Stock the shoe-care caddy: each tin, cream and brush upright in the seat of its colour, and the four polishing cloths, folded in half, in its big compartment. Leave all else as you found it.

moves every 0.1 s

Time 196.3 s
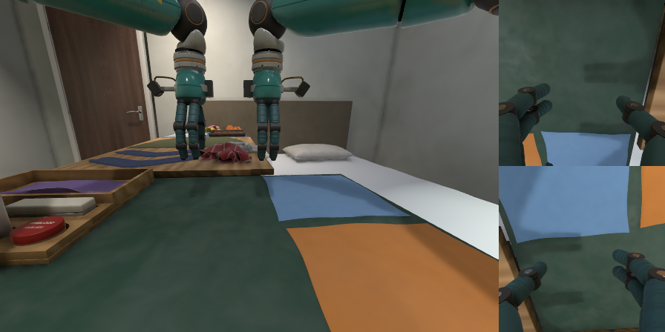C514 R514520353500600500502500400085t500447645i512548648m488549648e570467305 L476520353500600499497501600084t500553646i512451648m488453648e423460300 E500515

R530503502499499500500 L525502501500499500500
R531502502 L525502501500499500500i500498499m500497499
R531502502500499500500t500501500m500500499 L524502501499499500500
R531502502500498500500m500499500e523498495 L524502500t500499500
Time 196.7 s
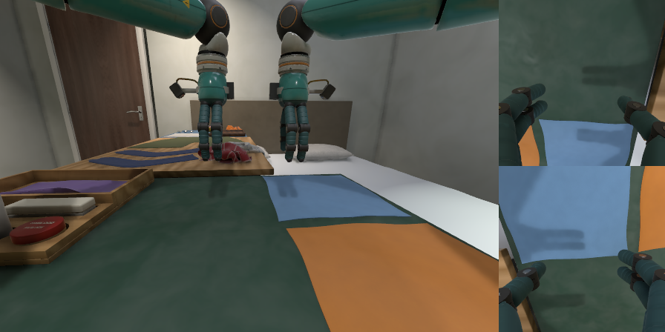C514 R526521354500600499503499400089t500446645i512552647m488553647e581468304 L485521354500600499496501600089t500554646i512447647m488448647e432461302 E500515

R531502502e522497495 L525503500500499500500i500501500
R530502503499499500500 L525502501500499500500
R531504502 L525503501500499500500
R531501503499499500500 L525501501500499500500
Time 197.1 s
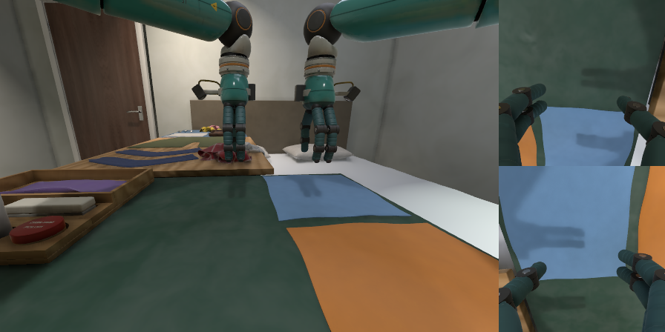C514 R539522355500600498505498400088t500447645i512552647m488552647e590467301 L496522354500600498495502600088t500553646i512448647m488448647e442462304 E500515

R531502502 L525503500499499500500
R530502502500499500500 L525503500499499500500
R530502502500498499500 L525502500500499499500
R530502502 L524502501500499499500
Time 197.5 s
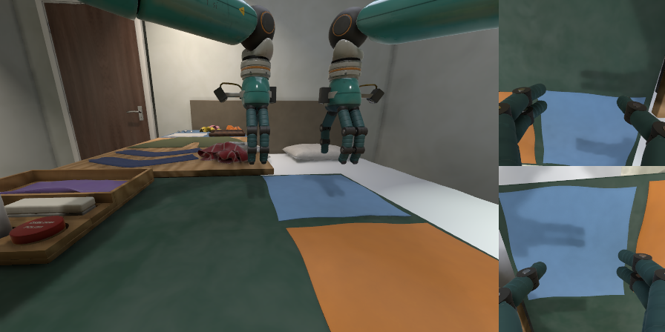C514 R554523356500600498508498400088t500447645i512552647m488552647e598468298 L508523354500600497493503600088t500553646i512448647m488448647e454463304 E500515

R530502502499499500500 L524502501500499500500
R528502502e513498493 L523502500500499500500
R525502502500499500500e511497494 L521502500500499500500
R520501502 L516502501
